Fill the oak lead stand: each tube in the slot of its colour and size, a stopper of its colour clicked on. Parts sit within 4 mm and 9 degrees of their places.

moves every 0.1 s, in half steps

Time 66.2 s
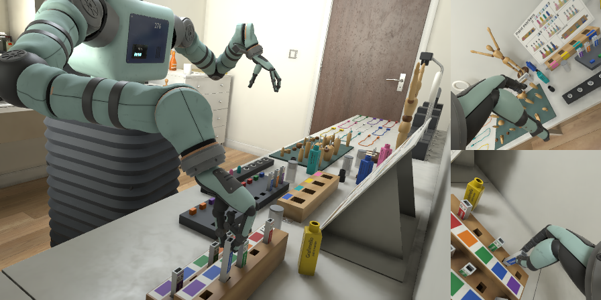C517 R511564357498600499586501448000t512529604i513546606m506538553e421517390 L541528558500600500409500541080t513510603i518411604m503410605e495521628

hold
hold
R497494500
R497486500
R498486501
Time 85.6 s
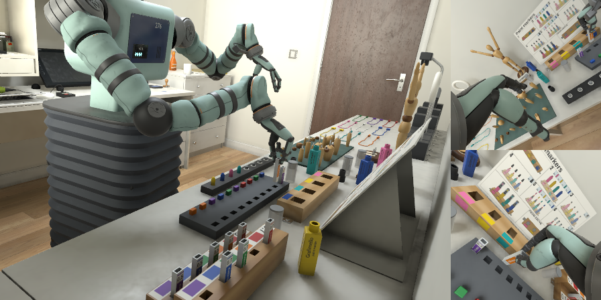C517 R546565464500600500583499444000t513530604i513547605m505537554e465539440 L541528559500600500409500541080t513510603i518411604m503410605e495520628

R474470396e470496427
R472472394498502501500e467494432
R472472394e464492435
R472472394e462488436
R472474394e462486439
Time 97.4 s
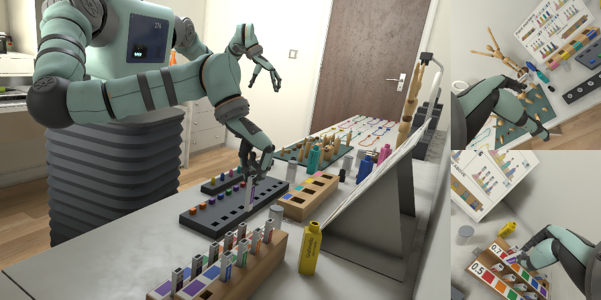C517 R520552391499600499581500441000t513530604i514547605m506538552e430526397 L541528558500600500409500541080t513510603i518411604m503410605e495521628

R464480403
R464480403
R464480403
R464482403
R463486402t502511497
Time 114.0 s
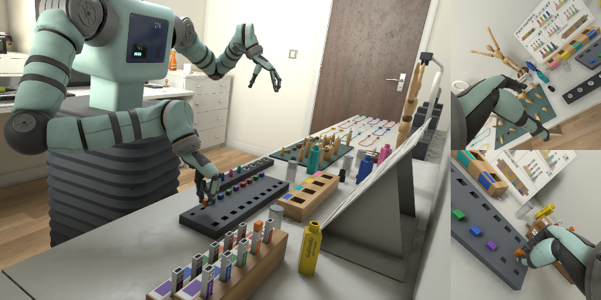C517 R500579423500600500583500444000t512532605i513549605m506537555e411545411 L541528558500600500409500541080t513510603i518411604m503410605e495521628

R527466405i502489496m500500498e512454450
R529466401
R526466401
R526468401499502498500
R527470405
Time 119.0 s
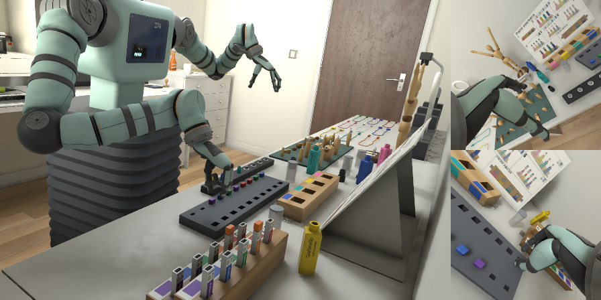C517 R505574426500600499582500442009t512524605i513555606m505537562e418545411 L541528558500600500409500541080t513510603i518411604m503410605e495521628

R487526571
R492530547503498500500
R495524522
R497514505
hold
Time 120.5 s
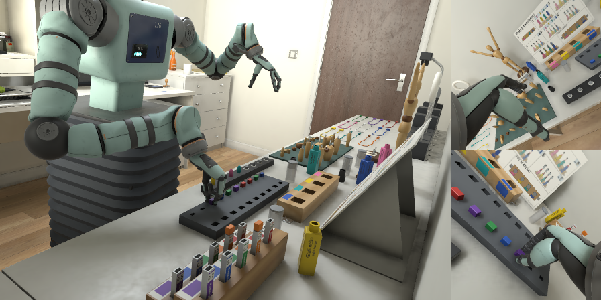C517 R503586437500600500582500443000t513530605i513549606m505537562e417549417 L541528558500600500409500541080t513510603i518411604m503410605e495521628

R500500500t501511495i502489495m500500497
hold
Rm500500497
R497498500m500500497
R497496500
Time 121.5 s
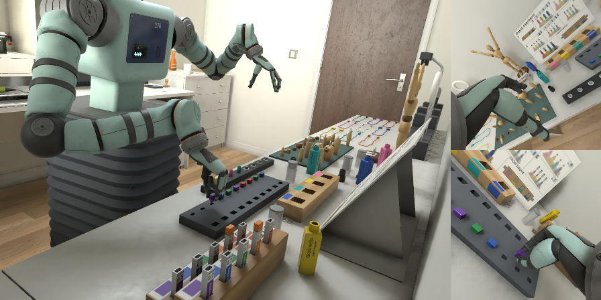C517 R504580431501600500582499443000t512531604i514548605m505537555e417546412 L541528558500600500409500541080t513510603i518411604m503410605e495521628

R498470404500502500500e482454448
R499472399
R499474399499500498500
R499474402
R499474402
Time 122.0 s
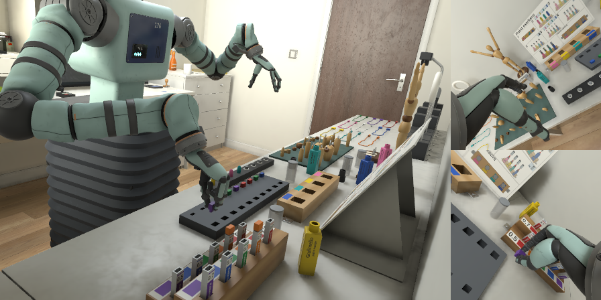C517 R504573404501600500582499443000t513530604i514548605m505537554e411533400 L541528558500600500409500541080t513510603i518411604m503410605e495521628

R500474400
R500472400499502498500
R500472400
R499474402
R497474400499500498500
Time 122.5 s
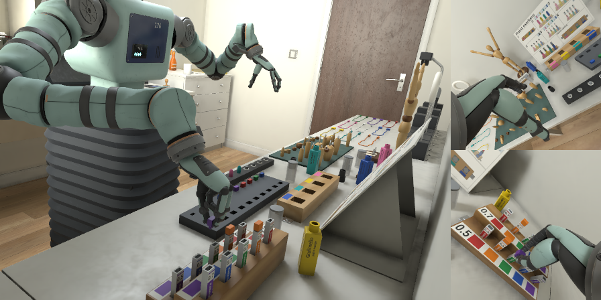C517 R504567376501600500582499442000t513530604i514548605m505537554e409523393 L541528558500600500409500541080t513510603i518411604m503410605e495521628

R499472402
R500474403
R500476406499500498500
R499484422
R499494444
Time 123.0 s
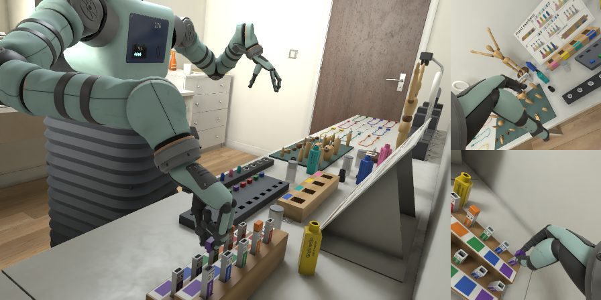C517 R504561350503600500582498443000t513530604i514548605m505537554e414516390 L541528558500600500409500541080t513510603i518411604m503410605e495521628

R498502471
R499506493t502511497m500501499
hold
hold
hold
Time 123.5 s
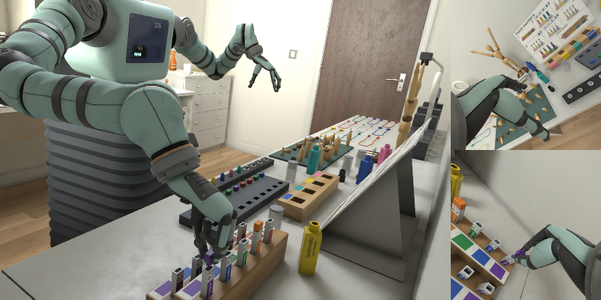C517 R504562346503600499582497443000t513530605i514548605m505538553e416516390 L541528558500600500409500541080t513510603i518411604m503410605e495521628

hold
hold
R497496502
hold
hold
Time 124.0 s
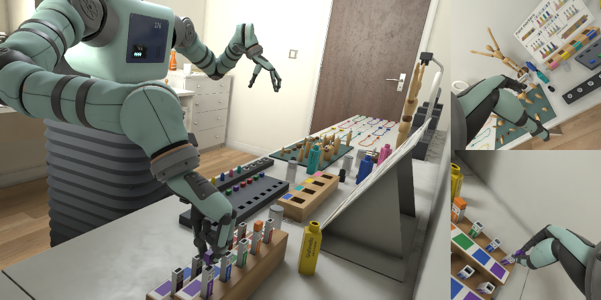C517 R504562347503600499582497443000t513530605i514548605m505538553e416516390 L541528558500600500409500541080t513510603i518411604m503410605e495521628

hold
R500498503499506498500
R498500504499510498500
R498500504500506500500
R498502501
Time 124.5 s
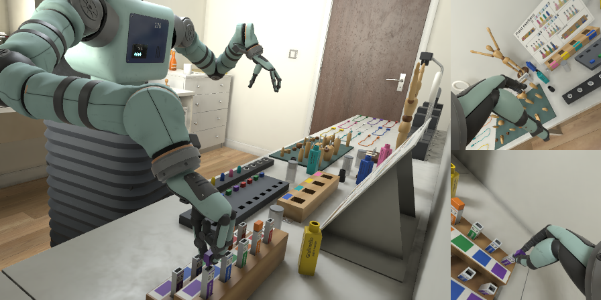C517 R504563347503600499579497439000t513530605i514548605m505538553e416517390 L541528558500600500409500541080t513510603i518411604m503410605e495521628

R498502501
R498504501
R498504501
R498504501
R497502502
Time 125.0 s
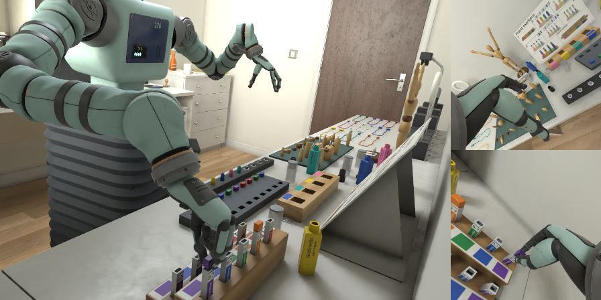C517 R504565347503600499579497439000t513530605i514548605m505538553e416518390 L541528558500600500409500541080t513510603i518411604m503410605e495521628

hold
hold
hold
hold
hold
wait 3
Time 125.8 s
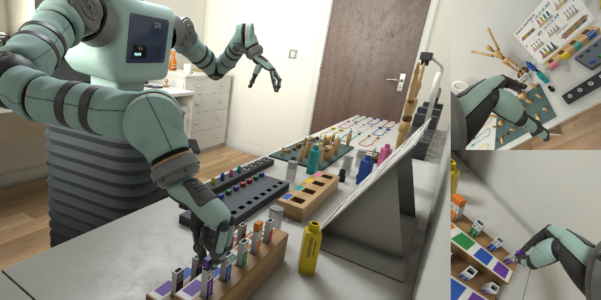C517 R504565347503600499579497439000t513530605i514548605m505538553e416518390 L541528558500600500409500541080t513510603i518411604m503410605e495521628

hold
hold
hold
Rt501508497i501494498
R498498501t500502499i500498499
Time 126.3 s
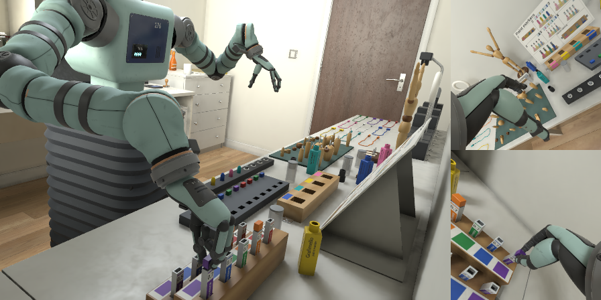C517 R504565347503600499579497439000t513530605i514548605m505538553e416518390 L541528558500600500409500541080t513510603i518411604m503410605e495521628

Rt500499500i500501500
Rt500499500i500501500
Rt500498500i500502500
Rt500498500i500502500
Rt500495500i499505500m500500502
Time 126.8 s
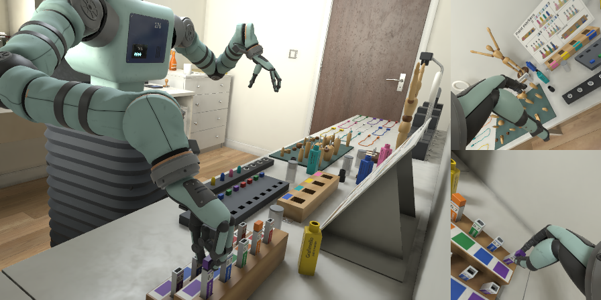C517 R504565347503600499579497439004t513527605i514550605m505538553e416518390 L541528558500600500409500541080t513510603i518411604m503410605e495521628

Rt500496500i499504500m500499503
Rm500499506
Rm500499504
Rm500500502
Rm500500502
R498494501
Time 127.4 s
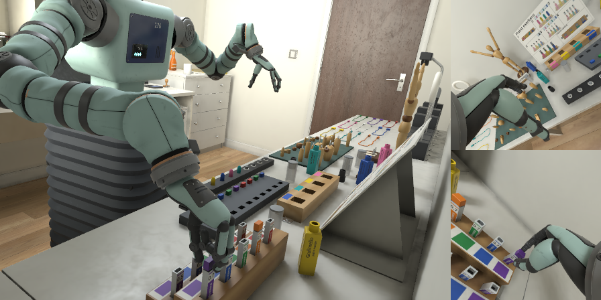C517 R504565347503600499579497439010t513524605i513555605m505537558e416518390 L541528558500600500409500541080t513510603i518411604m503410605e495521628

R498484501m500500502
R499474508m500500502
R499470531
R502474557m500500502
R503488582501498502500
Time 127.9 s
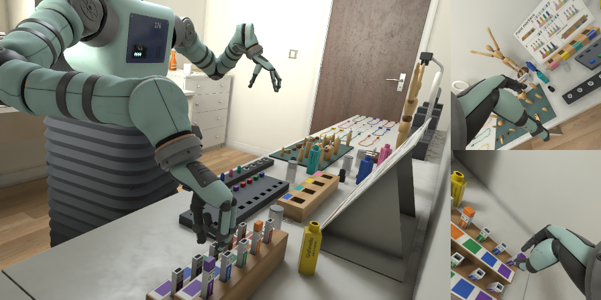C517 R504560353503600498579497439009t513524605i513555605m505537561e413516390 L541528558500600500409500541080t513510603i518411604m503410605e495521628

R502504596
R503514600
R504518602501498502500
R504516602
R503516600
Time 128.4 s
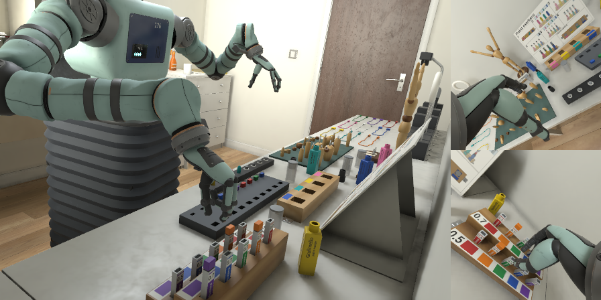C517 R506564380502600499580498440009t513524605i513555605m505537562e411522392 L541528558500600500409500541080t513510603i518411604m503410605e495521628

R503518597501496502500
R504518599
R503516600
R503516600
R503516600501498502500
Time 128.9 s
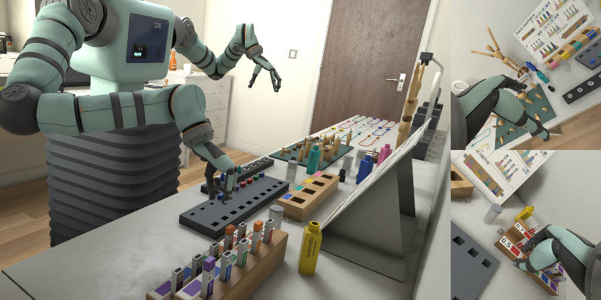C517 R507569407501600499581498441009t513524605i513555605m505537562e416533399 L541528558500600500409500541080t513510603i518411604m503410605e495521628

R504516599
R504518599
R503518600500498500500
R502520596501496502500e530538548
R502524590e527532547
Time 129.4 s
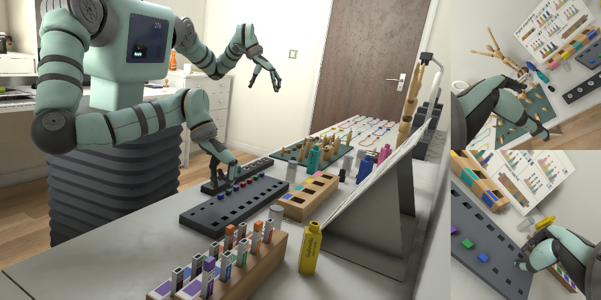C517 R508575435500600499582499443009t513524605i513555605m505537562e425545412 L541528558500600500409500541080t513510603i518411604m503410605e495521628

R501528568e518526539
R499528544
R498520520
R498512504
hold
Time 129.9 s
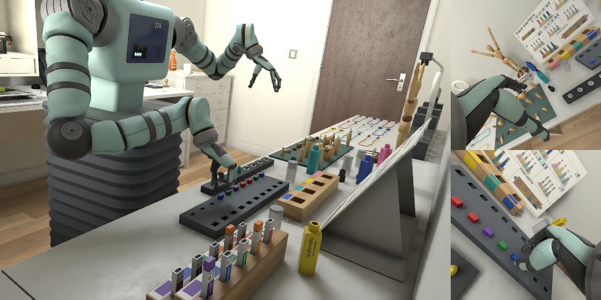C517 R509581445500600499582500443009t513524605i513555605m505537562e427549418 L541528558500600500409500541080t513510603i518411604m503410605e495521628

hold
hold
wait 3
R498498497
hold
hold
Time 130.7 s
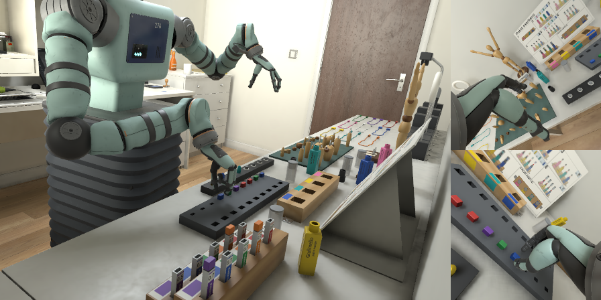C517 R509582445500600500582500443009t513524605i513555605m505537562e427549418 L541528558500600500409500541080t513510603i518411604m503410605e495521628

R497498500
R497504500
R497510500t500504500i500498500
R497514500t500506500i500496500
R497514500t500506500i500496500
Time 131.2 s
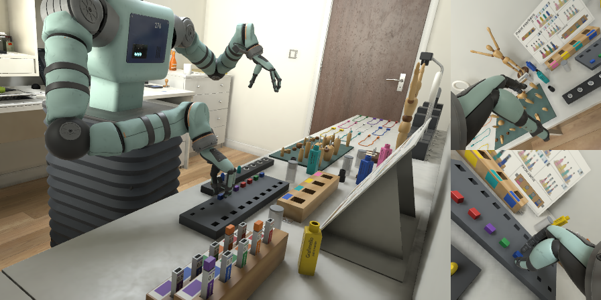C517 R509584445500600500582500443004t513527605i513552605m505537562e426549418 L541528558500600500409500541080t513510603i518411604m503410605e495521628

R497510500t499506500i500495500
R499504498t499506499i500495500
R499500498t500501499i500498500
Rt501505498i501496498
Rt501509497i501492497m500500497
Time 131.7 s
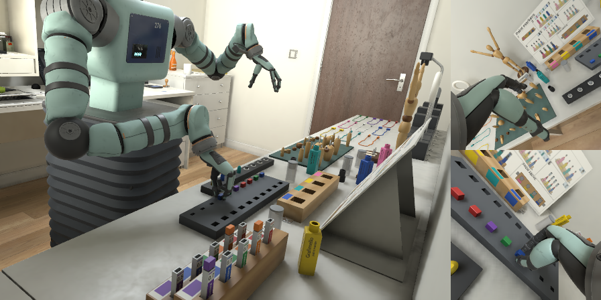C517 R509586445500600500582500443000t513530604i513549605m505537562e426549418 L541528558500600500409500541080t513510603i518411604m503410605e495521628

Rt501512496i502490496
R497498500
Rm500500497
R497496500
R497486500m500500497
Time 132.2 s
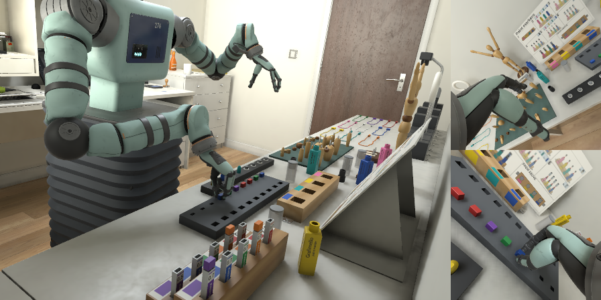C517 R509585445500600500582500443000t513531604i514549605m505537557e426549418 L541528558500600500409500541080t513510603i518411604m503410605e495521628

R499474496
R499460476m500500498
R500454452e496474462
R500458426m500500498
R501466408500500497500
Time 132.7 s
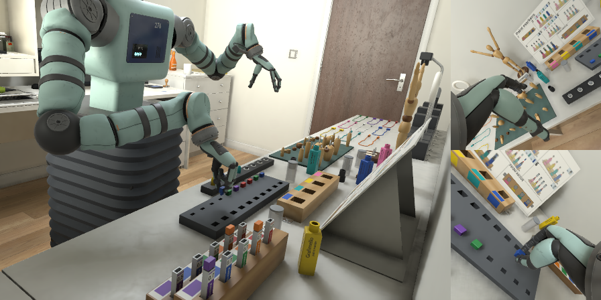C517 R509576433500600500582500443000t513531604i514549605m505537555e425544412 L541528558500600500409500541080t513510603i518411604m503410605e495521628

R500472400
R500474400t502511497m500501498
R500476400
R500478400499502498500
R500478400
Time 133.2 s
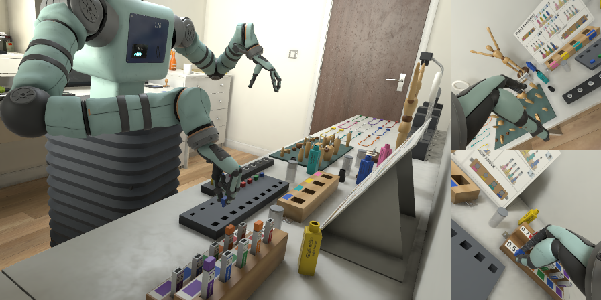C517 R509570405501600500582499443000t513531605i514549605m505538553e418532399 L541528558500600500409500541080t513510603i518411604m503410605e495521628

R500476400
R500476400499500498500e489456470
R501476402
R501476402
R500476400499502498500
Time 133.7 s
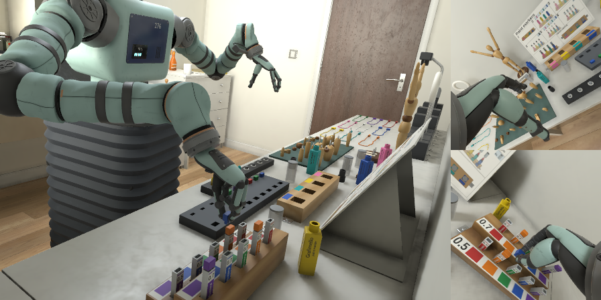C517 R510564377502600500582498443000t513532605i514549605m505538553e415521392 L541528558500600500409500541080t513510603i518411604m503410605e495521628

R500478403
R500480406
R500486423499500498500
R499494444
R499502470
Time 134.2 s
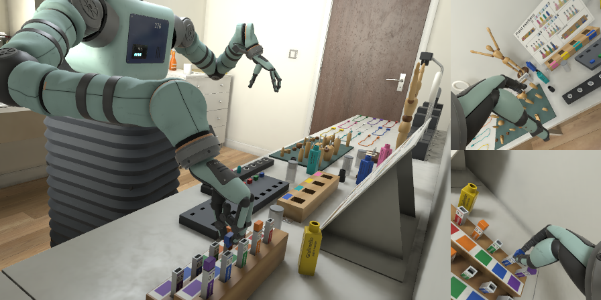C517 R510561357503600500582498442000t513532605i514549605m505538553e418516390 L541528558500600500409500541080t513510603i518411604m503410605e495521628

R498504491
R498502501
hold
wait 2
R498498501
R500498503
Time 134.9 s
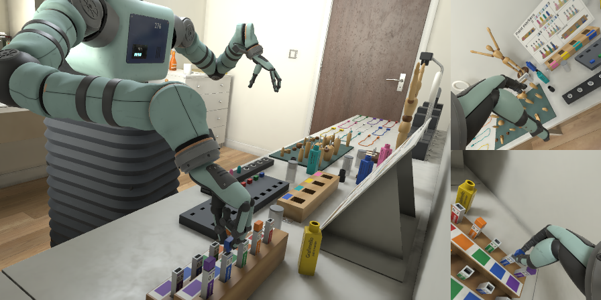C517 R510562356503600499582497442000t513532605i514549605m505538553e419517390 L541528558500600500409500541080t513510603i518411604m503410605e495521628

hold
hold
hold
R497500502500502500500
R494502502
R494502502
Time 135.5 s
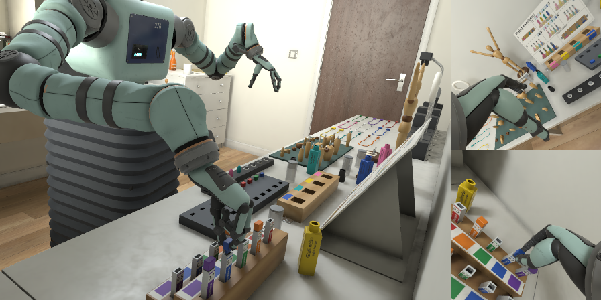C517 R510563356503600499581497442000t513532605i514549605m505538553e418517390 L541528558500600500409500541080t513510603i518411604m503410605e495521628

R498504501
R498506501
R498506501
hold
hold
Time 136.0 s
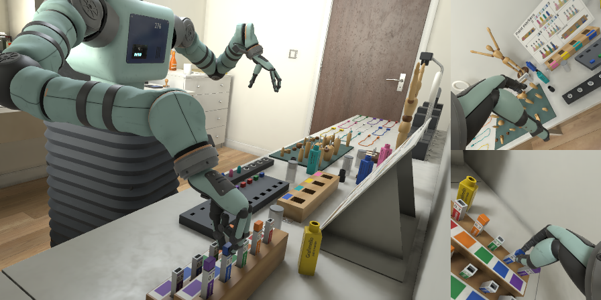C517 R510565356503600499581497442000t513532605i514549605m505538553e418518391 L541528558500600500409500541080t513510603i518411604m503410605e495521628

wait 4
R498496501
hold
hold
Rt501505498i500495498
Rt501500500i500499500
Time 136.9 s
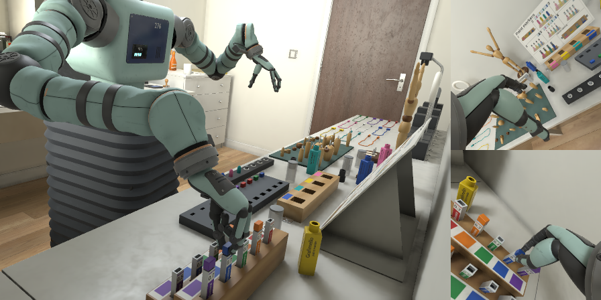C517 R510565356503600499581497442000t513531605i513550605m505538553e418518391 L541528558500600500409500541080t513510603i518411604m503410605e495521628

Rt500499500i500501500
Rt500499500i501502500
Rt500498500i500502500
Rt500497500i500503500
Rt500496500i500503500m500500501
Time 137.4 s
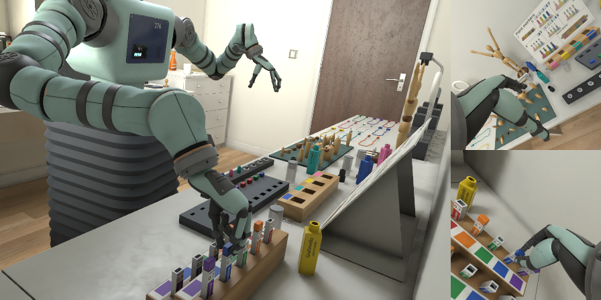C517 R510565356503600499581497442005t514528605i514553605m505538553e418518391 L541528558500600500409500541080t513510603i518411604m503410605e495521628

Rt499495500i499502500m500499504
Rm500500505
Rm500500505
hold
hold
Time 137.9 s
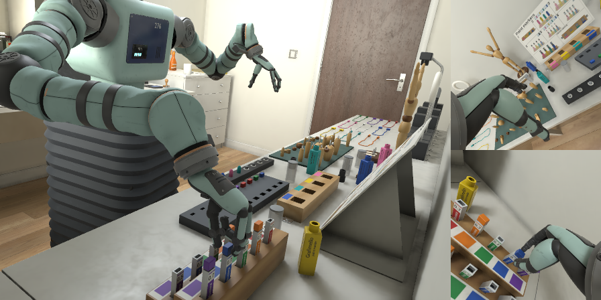C517 R510565356503600499581497442010t513524605i513554605m505538558e418518391 L541528558500600500409500541080t513510603i518411604m503410605e495521628

R498490501m500500502
R498480501
R498474517m500500502
R499472547
R501482576m500500501
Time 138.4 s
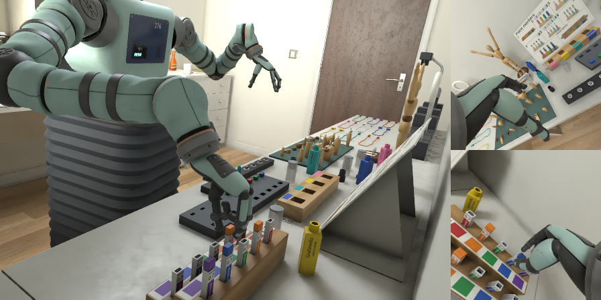C517 R510560363503600499581497442010t513524605i513554605m506537561e417516390 L541528558500600500409500541080t513510603i518411604m503410605e495521628

R502500596m500500501
R503514607
R502520608
R503522610501498502500m500499501
R503522607
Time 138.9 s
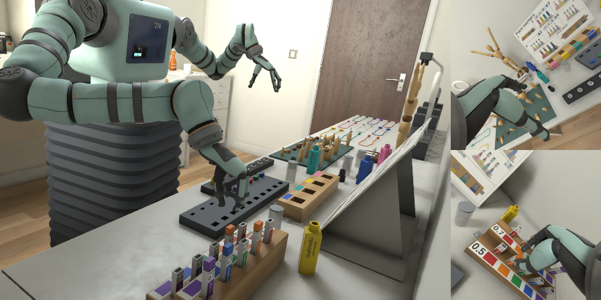C517 R512565392502600499581497442009t513524605i513554605m506537562e417524393 L541528558500600500409500541080t513510603i518411604m503410605e495521628

R503522607
R502520608501498502500
R502520608
R502522606
R502522606501500502500
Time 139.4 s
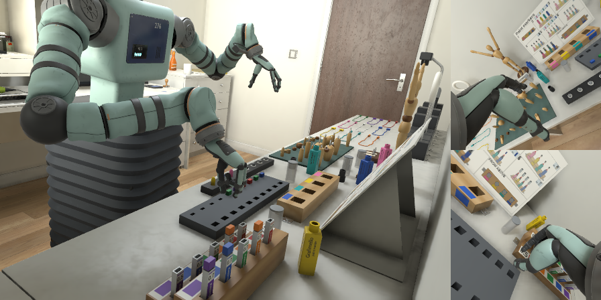C517 R513572422502600499582498443009t513524605i513554605m506536562e424536403 L541528558500600500409500541080t513510603i518411604m503410605e495521628

R503522607
R503522607501498502500e536538555
R502522606e536534558
R502522593e530532558
R501522573
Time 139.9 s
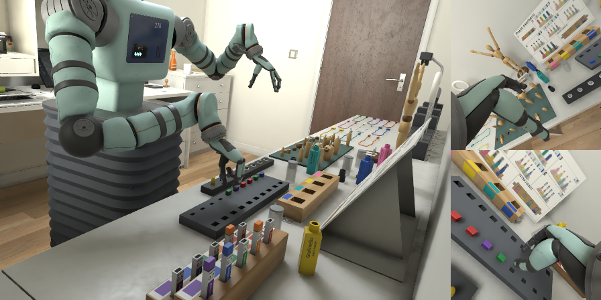C517 R514578449501600500582499443009t513524605i513554605m506536562e433547419 L541528558500600500409500541080t513510603i518411604m503410605e495521628

R500518546
R498514517
R497508502
hold
hold
hold
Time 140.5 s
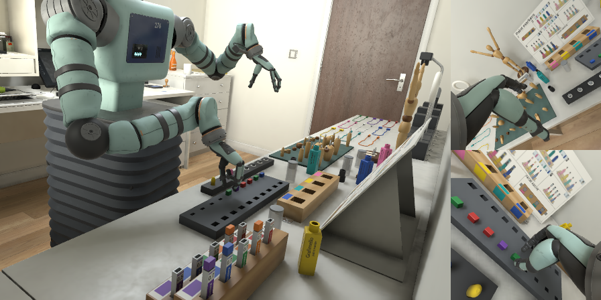C517 R514581453501600500582499443009t513524605i513554605m506536562e434549423 L541528558500600500409500541080t513510603i518411604m503410605e495521628

hold
hold
R498498497
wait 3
R496504498501500502500
R496510498t500504500i500497500
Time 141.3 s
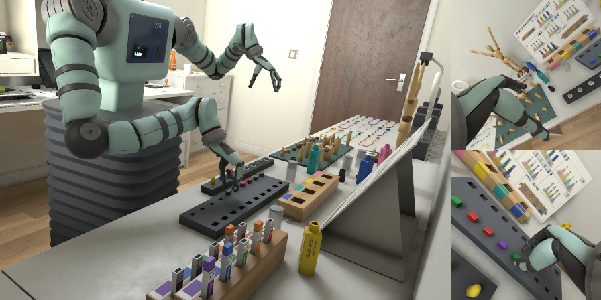C517 R514582453500600500582500443009t513524605i513554605m506536562e434549422 L541528558500600500409500541080t513510603i518411604m503410605e495521628

R496514498t500506500i500495500
R496516498498500501500t500506500
R497512500t500506500i501495500
R497506500t500506500i501495500
Rt500502499i500498499
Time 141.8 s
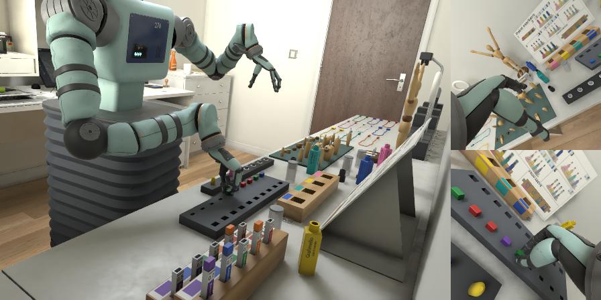C517 R514586453499600500582500443000t513530605i513549606m506536562e434550423 L541528558500600500409500541080t513510603i518411604m503410605e495521628

Rt501506498i501494498m500500499
Rt501510496i501490496m500500497
R499498498t501511496i502489496
Rt501511496i502489496m500500497
Rm500500497
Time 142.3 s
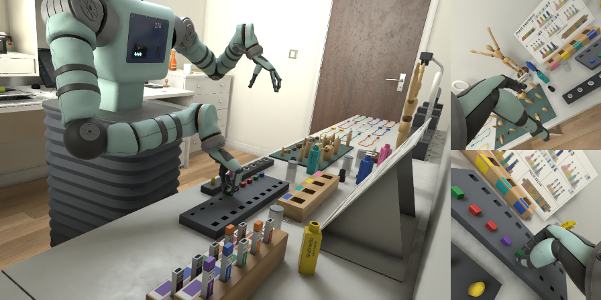C517 R514586453499600500582500443000t513531604i513549605m506537559e434550423 L541528558500600500409500541080t513510603i518411604m503410605e495521628

R497496500
R497486500m500500497
R498474494
R501466466e500484474
R501464433m500500498e493472452
